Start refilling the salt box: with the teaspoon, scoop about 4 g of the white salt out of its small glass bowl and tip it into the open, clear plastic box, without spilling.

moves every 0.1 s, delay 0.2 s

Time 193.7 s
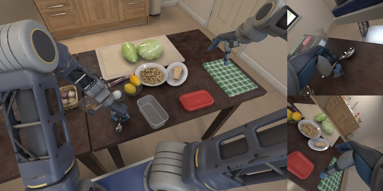C552 R573593374500600500467500594081t513490603i518589604m503590605r489590602e571533271 L474660338495598482401497511009t514477590i515447591m505463561r492466555e441544313

Lt501497499i501503499m500500499r500500498
Lt500499500i500499500m500500501r499500500
Lr500500501
Li499498501m500500501r500500501
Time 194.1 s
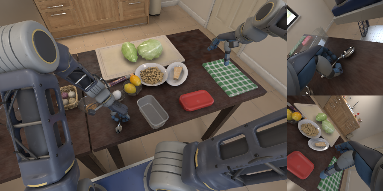C552 R573593374500600500467500594081t513490603i518589604m503590605r489590602e571533271 L474661339495598482401497511006t514475590i515448591m505464562r492466555e441544314

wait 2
L500500499
Lt500495500i501505500
hold
Li500505500
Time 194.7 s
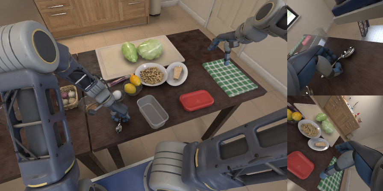C552 R573593374500600500467500594081t513490603i518589604m503590605r489590602e571533271 L474661339495598482401497511007t514475591i515446592m505464563r492466556e441545314

Lt500497500i500503500
Lt500502499i500501499
Lt501499498i501504498m500500498r500500498
Lt500501499i500501499m499500500r500501500
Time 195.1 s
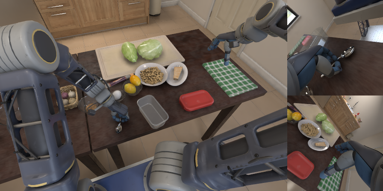C552 R573593374500600500467500594081t513490603i518589604m503590605r489590602e571533271 L474661339495598482401497511000t514470591i515452592m505464563r492466556e441545314

Lt500497499i500503499m500500499r500500499
Lt499496501i500503501m500500501r500500501
Lt500496501
Lt500501500i500499500
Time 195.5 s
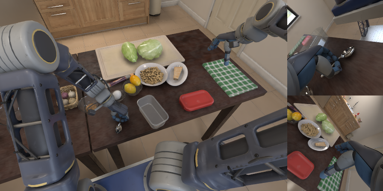C552 R573593374500600500467500594081t513490603i518589604m503590605r489590602e571533271 L474661339495598482401497511000t515469589i516454591m505464562r492466555e441545314

Lt501498498i501502497m500500498r500500499
Lt501497498i501503497m500500497r500500497
Lt501496498i501504498
Lt500497499i500503499m500500497
Lm500500497r500500498
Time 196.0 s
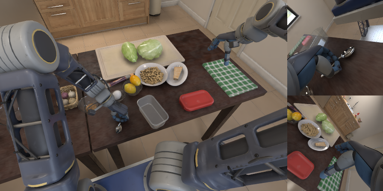C552 R573593374500600500467500594081t513490603i518589604m503590605r489590602e571533271 L474661339495598482401497511000t515468589i516454590m505464560r492466553e441545314

Lr500500498
Lm500500498r500500498
hold
hold
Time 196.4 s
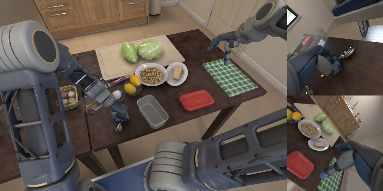C552 R573593374500600500467500594081t513490603i518589604m503590605r489590602e571533271 L474661339495598482401497511000t515468589i516455591m505464556r492466550e441544314

L499499499m500499499r500499499
L499498499
L500496499
L500495499
L500493499
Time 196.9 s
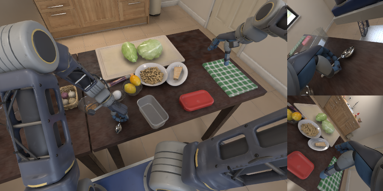C552 R573593374500600500467500594081t513490603i518589604m503590605r489590602e571533271 L474660339495598482401497511000t515468589i516454591m505463555r492465550e441544313

L500491499
L500490499
L500490499
L500491499
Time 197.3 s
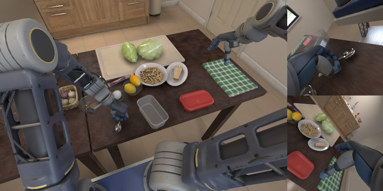C552 R573593374500600500467500594081t513490603i518589604m503590605r489590602e571533271 L474657339495598482401497511000t515468589i516455591m505463555r492465550e442542311

L500491499
L500494499
L500496499
hold
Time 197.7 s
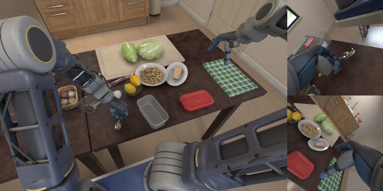C552 R573593374500600500467500594081t513490603i518589604m503590605r489590602e571533271 L474654339495598482401497511000t515468589i516455591m505463555r492465550e443540309

Li501503499m500500499r500499499
hold
hold
L499488500t500496499i500504498m500500499r500500499
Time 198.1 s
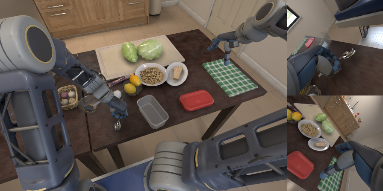C552 R573593374500600500467500594081t513490603i518589604m503590605r489590602e571533271 L474653338495598482401497511000t515468590i516455591m505463555r492464549e443540309

L498475501
L496462504502499501500e503481476
L492456509504497501500e502480471
L485457516508495500500
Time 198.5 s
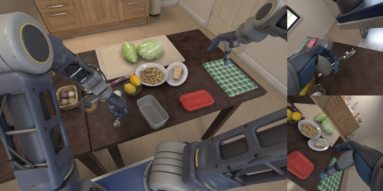C552 R573593374500600500467500594081t513490603i518589604m503590605r489590602e571533271 L473644340495598483401496510000t514468590i516455592m506463554r492465548e444535303

L478463523513493500500
L474471528516491500500t501496498i501505497m500499499r500499499
L472478531516491500500
L469485535516491500500
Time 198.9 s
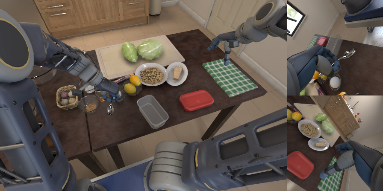C552 R573593374500600500467500594081t513490603i518589604m503590605r489590602e571533271 L464628350495600500400495499000t514467590i516455592m506462553r492464548e444528291

L467490537517491500500
L466494538517491501500
L466496539517490501500
L466497539516490500500
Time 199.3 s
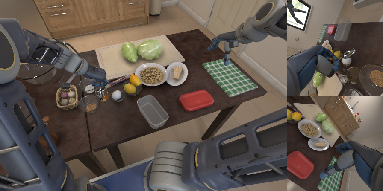C552 R573593374500600500467500594081t513490603i518589604m503590605r489590602e571533271 L451624367494597523401497485000t515468590i516455592m506462553r492464547e439529291

L466497539516491500500e477511509
L467502538516491501500
L467509537516491501500
L471517533514493500500
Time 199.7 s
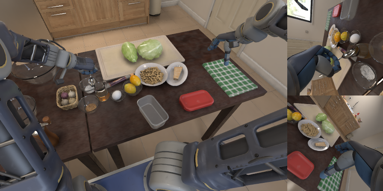C552 R573593374500600500467500594081t513490603i518589604m503590605r489590602e571533271 L436623385488589544404502471000t515468590i516455592m506462553r492464547e430534295

L475522528511494500500
L483520520508495501500
L490514512506497501500
L495506505
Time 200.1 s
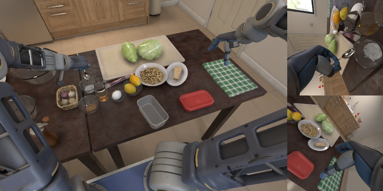C552 R573593374500600500467500594081t513490603i518589604m503590605r489590602e571533271 L425632398483581556407507463000t515468590i516455592m506462553r492464547e419543302

hold
hold
hold
hold
hold
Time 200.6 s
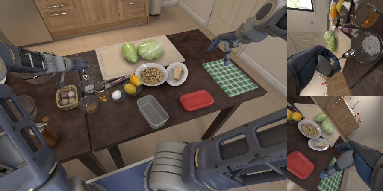C552 R573593374500600500467500594081t513490603i518589604m503590605r489590602e571533271 L424634399482579559408508462000t515468590i516455592m506462553r492464547e417545303

L501498499
hold
L501499499
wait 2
L500505498503502500500
L500511498506504501500
L501516497507503502500
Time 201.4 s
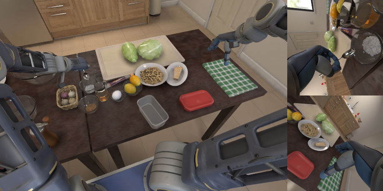C552 R573593374500600500467500594081t513490603i518589604m503590605r489590602e571533271 L424634399483579559408508462000t515468590i516455592m506462553r492464547e416546302

L502518497507501503500e478516498
L500519497506500503500e479517499
L499517498504500503500e485515502
L500513499
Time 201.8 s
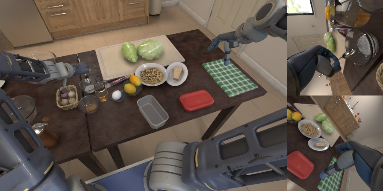C552 R573593374500600500467500594081t513490603i518589604m503590605r489590602e571534271 L424641399482572567406508466000t515468590i516455592m506462553r492464547e407552302

L501510500
L500507500497500498500
L500504500492500495500t501498499i501504497m500501501
L501502499491500495500r500501501
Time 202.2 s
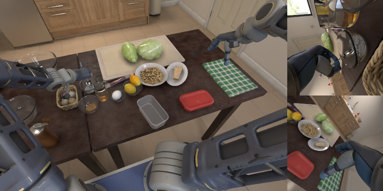C552 R573593374500600500467500594081t513490603i518589604m503590605r489590602e571533271 L424647399481571568406507467000t515467590i516455592m506462553r492464547e405556304

L502502497491500496500
L502502496492500496500
L503501496492500495500
L503502496492500495500
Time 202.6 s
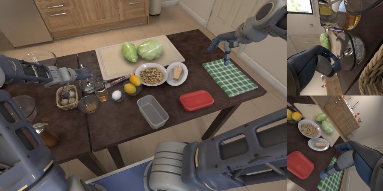C552 R573593374500600500467500594081t513490603i518589604m503590605r489590602e571533271 L425648398487580558407509466000t515468590i516455591m506463554r492464548e410555307

L504502495492500496500
L503502495491500496500t500497499m500500501r500500501
L502502495490500495500
L501501497491500495500
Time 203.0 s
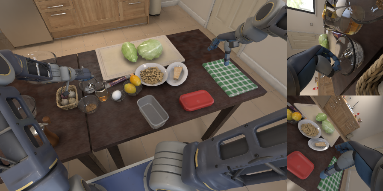C552 R573593374500600500467500594081t513490603i518589604m503590605r489590602e571533271 L426650396492587548407511464000t515468590i516455591m506463554r492465548e414554310

L501500498491500495500
L501499499491500495500
L500499500490500495500
L500499500488500493500
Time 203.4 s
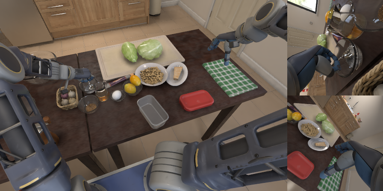C552 R573593374500600500467500594081t513490603i518589604m503590605r489590602e571533271 L427651395499594535408513462000t515468590i516455591m506463554r492464549e418555314

L500498501487500493500
L499496504497500499500i501505497m500500499r500499499
L498493508510500505500
L498492509516500508500e492491488
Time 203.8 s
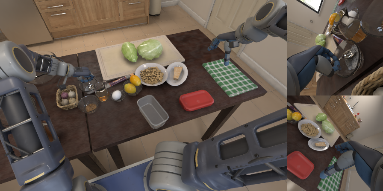C552 R573593374500600500467500594081t513490603i518589604m503590605r489590602e571533271 L427651395507598519409514460000t515468590i516455591m506463554r492464549e420559318

L499494508517500509500
L499496505517500509500
L499498501516500508500
L500500497514500507500
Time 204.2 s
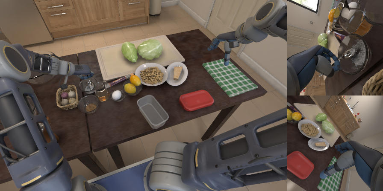C552 R573593374500600500467500594081t513490603i518589604m503590605r489590602e571533271 L426648400496591541408512463000t515468590i516455591m506463554r492464548e416555312

L501501494511500506500
L503501493505500503500
L504502494499500499500
L503501494495500497500
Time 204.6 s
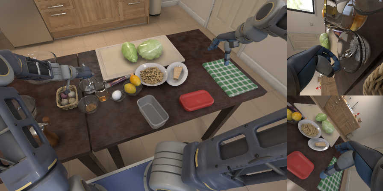C552 R573593374500600500467500594081t513490603i518589604m503590605r489590602e571533271 L426648399488582557407510465000t515468590i516455591m506463554r492464548e410555307

L502501493494500497500
L502501494492500496500
L501501495491501495500i500504498m500500501r500501501
L500500497491500495500
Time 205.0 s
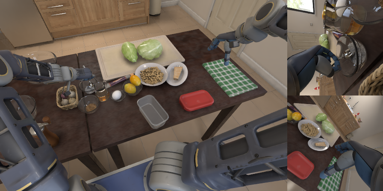C552 R573593374500600500467500594081t513490603i518589604m503590605r489590602e571533271 L427649396491586551407511464000t515468590i516455591m506463554r492464548e413554309

L500500499491500496500
L500499499491500496500
L500499499490500495500
L500499500488500493500t501496498i501505497m500500499r500500499
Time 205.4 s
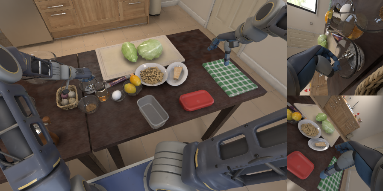C552 R573593374500600500467500594081t513490603i518589604m503590605r489590602e571533271 L428650395497592538408512463000t515468590i516455591m506463554r492464549e417555313

L501499501487500493500
L500498500492500496500
hold
hold
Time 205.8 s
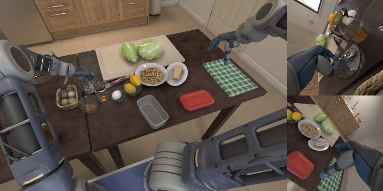C552 R573593374500600500467500594081t513490603i518589604m503590605r489590602e571533271 L428650395506597522409514461000t515468590i516455591m506463554r492465548e420558317

L500499499500500500500
hold
Lm500499499r500499499
L499499500501500500500
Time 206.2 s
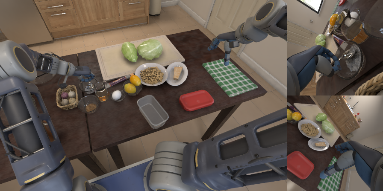C552 R573593374500600500467500594081t513490603i518589604m503590605r489590602e571533271 L428650395506598521409514461000t515468590i516455591m506463553r492465548e420558317

L495497503505500502500
L491495504509500505500
L489494503513500507500
L489495501516500508500e484493484
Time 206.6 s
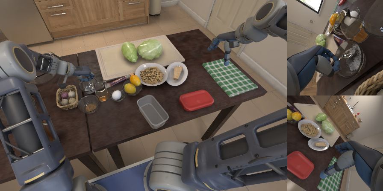C552 R573593374500600500467500594081t513490603i518589604m503590605r489590602e571533271 L427650396504597526409514461000t515468590i516455591m506462553r492464547e419557316

L492497500517500509500
L496498499517500509500
L501500496516500508500
L503501493513500507500
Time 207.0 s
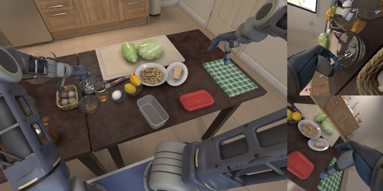C552 R573593374500600500467500594081t513490603i518589604m503590605r489590602e571533271 L422648398493588547407511464000t515468590i516455591m506462553r492464547e412555309

L504501493505500503500
L505501495497500499500t501497499i501504498m500501501r500501501
L506501497493500496500
L506502497492500495500
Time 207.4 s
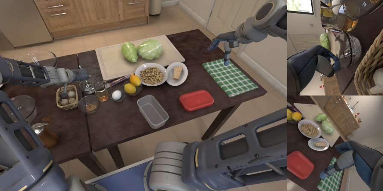C552 R573593374500600500467500594081t513490603i518589604m503590605r489590602e571533271 L423648396487581558407510465000t515468590i516455591m506462553r492464547e408554305

L504504498489500494500
L503505499486501493500m500500501r500500501
L502503499486500493500
L501501499488500494500
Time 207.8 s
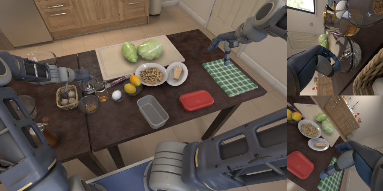C552 R573593374500600500467500594081t513490603i518589604m503590605r489590602e571533271 L426650395494589545408512464000t515468590i516455592m506463553r492465548e414555310

L500500499489500494500
L500499500489500494500
L501497499489500494500t500496498i500504497r500500499
L501497499489500494500
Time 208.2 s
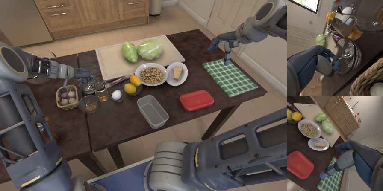C552 R573593374500600500467500594081t513490603i518589604m503590605r489590602e571533271 L426651394503596528409514462000t515468590i516455592m506463554r492464549e418557315

L501497499489500494500i501504497m500500499
L501496499490500495500
L501495499490500495500
L500493499490500495500
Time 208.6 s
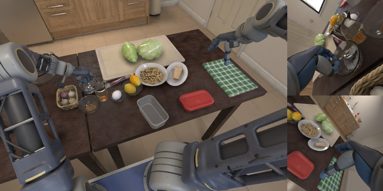C552 R573593374500600500467500594081t513490603i518589604m503590605r489590602e571533271 L427651394511599512410515459000t515468590i516455591m506463554r492464548e420561319

L499491501490500494500
L497489504489500494500
L495488506488500493500
L495487507487500493500
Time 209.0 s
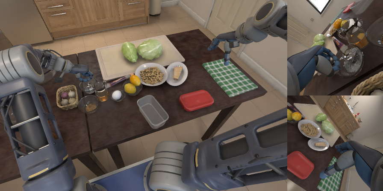C552 R573593374500600500467500594081t513490603i518589604m503590605r489590602e571533271 L427648394519598497411516457000t515468591i516456591m506463553r492465548e420567323

L495488507487500493500
L496489507488500494500
L497492504491500495500
L498495501495500497500
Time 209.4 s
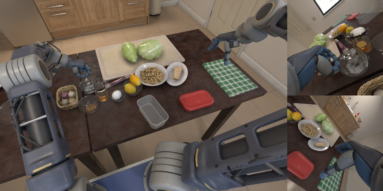C552 R573593374500600500467500594081t513490603i518589604m503590605r489590602e571533271 L425643397529593478413516454000t515468591i516456591m506463553r492465548e419580328

hold
hold
hold
hold
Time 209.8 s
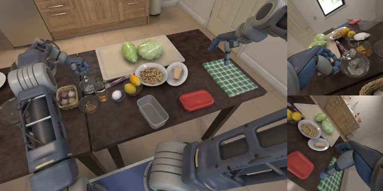C552 R573593373500600500467500594081t513490603i518589604m503590605r489590602e571533271 L424641397532590472413516453000t515468591i516456591m506463553r492465548e418584330

hold
hold
L500498500498500503500
L500497500495500506500
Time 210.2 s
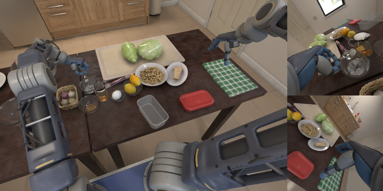C552 R573593374500600500467500594081t513490603i518589604m503590605r489590602e571533271 L424641397532591472413516453000t515468591i516456591m506463553r492465548e418584330

L501496499492500510500t501495497m500499499r500499499
L501495499490501512500
L500495499488501514500
L500496499488501514500
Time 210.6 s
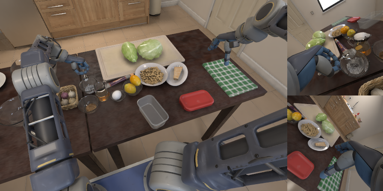C552 R573593374500600500467500594081t513490603i518589604m503590605r489590602e571533271 L424640397522591464412502452000t515468590i516456591m506462553r492464547e422585332

L500496498489501513500
L500497497492501510500
L500498496494500507500e503525503
L500498496497500504500e500516503
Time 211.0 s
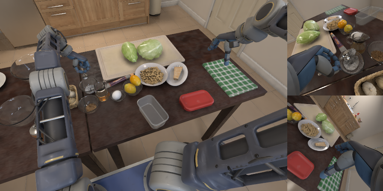C552 R573593374500600500467500594081t513490603i518589604m503590605r489590602e571533271 L423639397504586449414477455000t515468590i516455591m506462552r492464547e426597336

hold
hold
L500498498500500500500
hold
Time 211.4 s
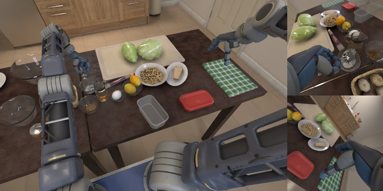C552 R573593374500600500467500594081t513490603i518589604m503590605r489590602e571533271 L423638396499584446415471456000t515468590i516455591m506462552r492464547e426601336

hold
L501499499
hold
L500498500500499500500i500503498e503485498
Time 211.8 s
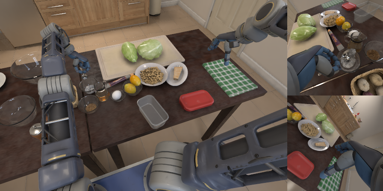C552 R573593374500600500467500594081t513490603i518589604m503590605r489590602e571533271 L423638396499584445415471456000t515468590i516455591m506462552r492464547e426601336

Re500500500 L499496499501496501500e507461497
L498492497502493502500e510447492
L499491495503491503500e510450490
L498488495504490504500
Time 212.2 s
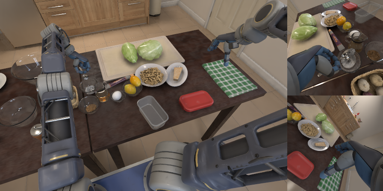C552 R573594373500600500467500594081t513490603i518589604m503590605r489590602e571535271 L423639396501584446417471453000t515468590i516455591m506462552r492464547e428589335

L497490495503489504500
L498491496503491503500
L499495497
hold
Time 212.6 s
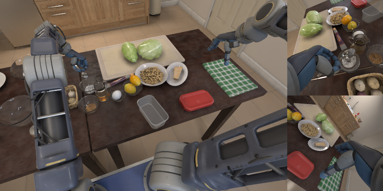C552 R573593374500600500467500594081t513490603i518589604m503590605r489590602e571533271 L422633394504587450427469440000t515468590i516455591m506462552r492464547e432572330

hold
hold
hold
hold
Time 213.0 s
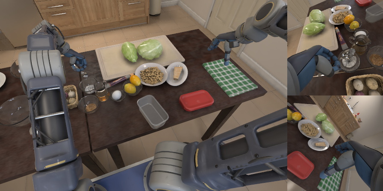C552 R573593374500600500467500594081t513490603i518589604m503590605r489590602e571533271 L422633394505587451428469438000t515468590i516455591m506462552r492464547e432571330

hold
hold
L505497497499501499500
L511495493498502498500
